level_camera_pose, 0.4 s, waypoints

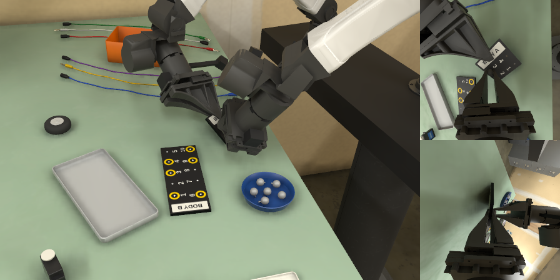R 33 527 784, 45 51 -73, 41 -84 -34, 5. L 43 524 747, -41 84 35, 91 35 24, 13. Camera 563, 2 60 80, 100 -3 0
R508632446545551427541416466005 L511631437459584535591535524013

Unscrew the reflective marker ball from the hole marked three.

R508632446545553428542416465000 L511631437459584535590532529028
